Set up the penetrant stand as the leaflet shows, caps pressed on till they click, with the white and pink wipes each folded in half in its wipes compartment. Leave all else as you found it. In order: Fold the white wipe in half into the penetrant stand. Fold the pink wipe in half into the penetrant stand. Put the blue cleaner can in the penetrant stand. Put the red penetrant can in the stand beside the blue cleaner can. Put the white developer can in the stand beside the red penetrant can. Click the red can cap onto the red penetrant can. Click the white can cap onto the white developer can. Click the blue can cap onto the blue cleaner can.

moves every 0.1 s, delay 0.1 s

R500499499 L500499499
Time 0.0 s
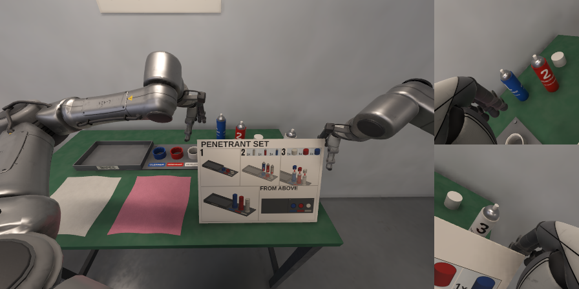C539 R591593353500600500527500596103t509490633i525612635m507613635r489613631e642555264 L479575367500600500473500404104t509510633i525388635m507387635r489387631e387550330 E515539

R500497499 L500497499
R499491499e499494502 L499492499e501494501
R499484499e499486502 L499484499e501486501
R499477498e499479501 L500477498e502479501
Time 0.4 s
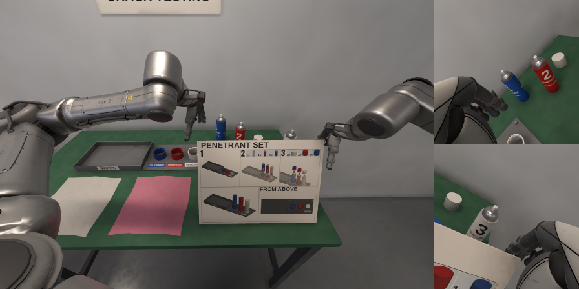C539 R590593353500600500527500596103t509490633i525612635m507613635r489613631e642557264 L479575367500600500473500404104t509510633i525388635m507387635r489387631e387552330 E515539

R500473498e499476502 L500473498e502477502
R500472499e499476502 L500472499e502476501
R500478499e499481502 L499477499e501480501
R500479499e499482502 L499479499e501481501
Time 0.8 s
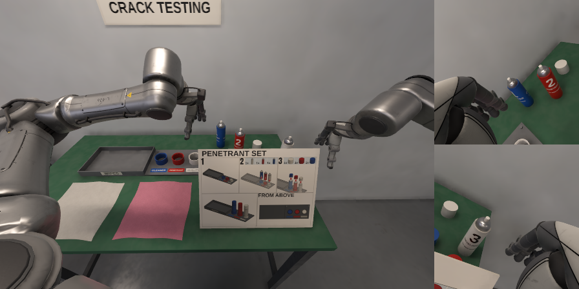C539 R590591353500600500527500596103t509490633i525612635m507613635r489613631e642555264 L479573367500600500473500404104t509510633i525388635m507387635r489387631e387550330 E515539

R500479499e499481502 L500479499e501481502
R499478499e499480502 L500478499e502480501
R499481499e499483502 L500481498e501483501
R500481499e499483502 L499481498e501483501
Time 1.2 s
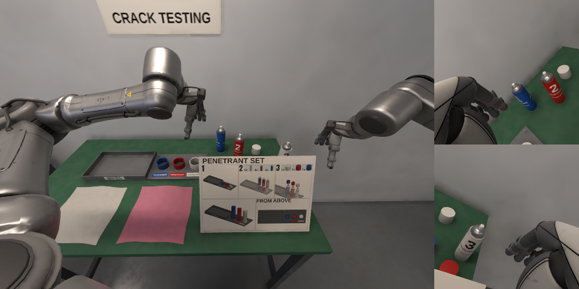C539 R590591353500600500527500596103t509490633i525612635m507613635r489613631e642555264 L479573367500600500473500404104t509510633i525388635m507387635r489387631e387550330 E515539

R500481499e499482501 L499481499e501483501
R500485499e499483501 L500485499e501484501
R499492498 L500492499
hold
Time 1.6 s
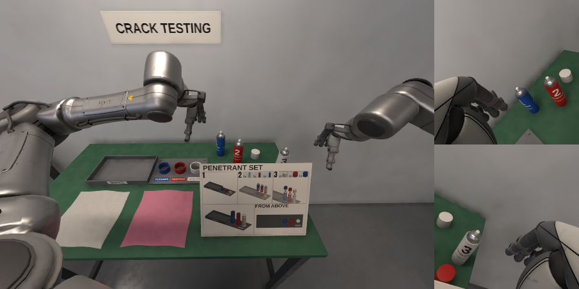C539 R591594353500600500527500596103t509490633i525612635m507613635r489613631e642557264 L479576367500600500473500404104t509510633i525388635m507387635r489387631e387551330 E515539

hold
R500498500
hold
hold
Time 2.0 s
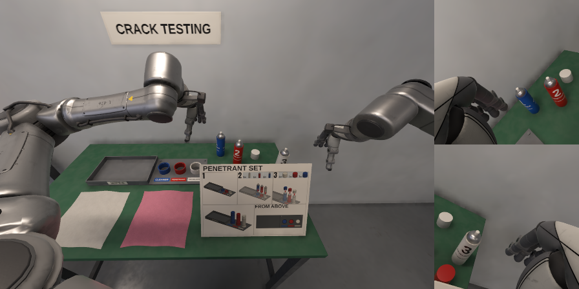C539 R591593353500600500527500596103t509490633i525612635m507613635r489613631e642556264 L479576367500600500473500404104t509510633i525388635m507387635r489387631e387551330 E515539

B499504503
B498512508
B497523515
B495533522
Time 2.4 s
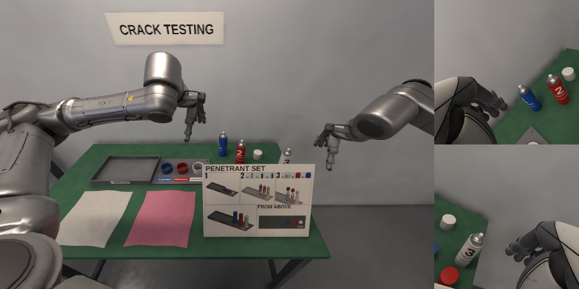C539 R590594353499600500527500596103t509490633i525612635m507613635r489613631e642556263 L478575367499600500473500404104t509510633i525388635m507387635r489387631e386551330 E515539

B493542529
L494500499 B492549534
B491556539
B489561542
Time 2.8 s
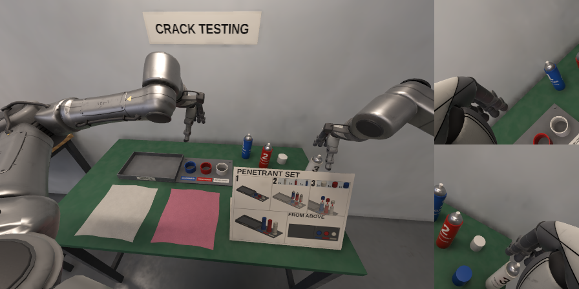C539 R590593353500600500527500596103t509490633i525612635m507613635r489613631e645556261 L478576367500600500473500404104t509510633i525388635m507387635r489387631e390550330 E515539

B488565545
B488568546
B488567546
B488566546
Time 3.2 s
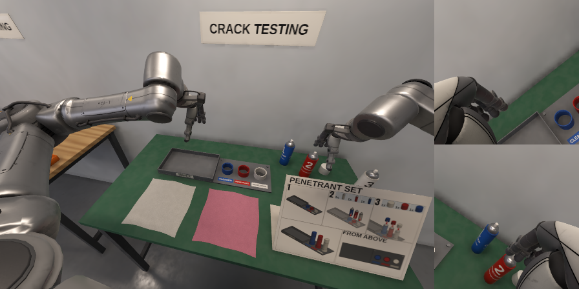C539 R590593352500600500527500596103t509490633i525612635m507613635r489613631e647556260 L479576367500600500473500404104t509510633i525388635m507387635r489387631e392550331 E515539

B489563544
B491558540
B492552536
B493545531
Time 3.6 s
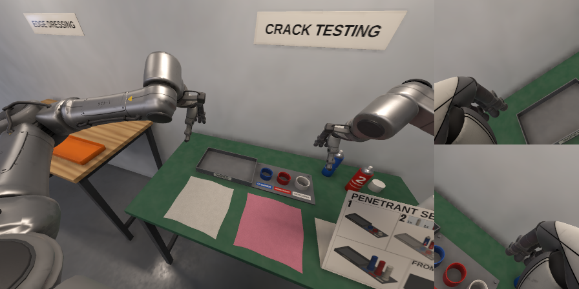C539 R591593352500600500527500596103t509490633i525612635m507613635r489613631e647556261 L479576367500600500473500404104t509510633i525388635m507387635r489387631e392551330 E515539

B494536525
B496526518
B497516511
B499507505
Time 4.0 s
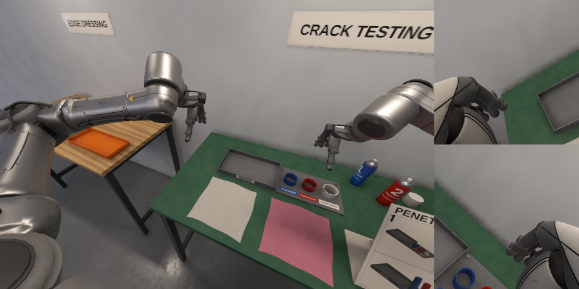C539 R591593352500600500527500596103t509490633i525612635m507613635r489613631e645556262 L480576367500600500473500404104t509510633i525388635m506387635r489387631e390551330 E515539

hold
hold
hold
hold
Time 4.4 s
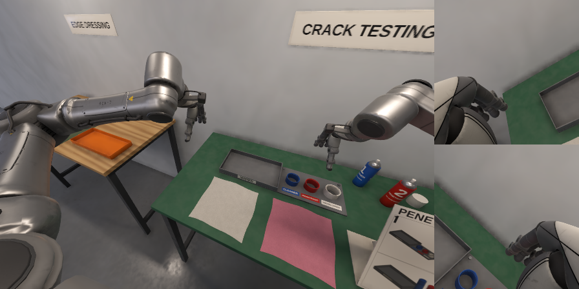C539 R590594353500600500527500596103t509490633i525612635m507613635r489613631e641556264 L479576367500600500473500404104t509510633i525388635m507387635r489387631e386551330 E515539

hold
hold
hold
hold
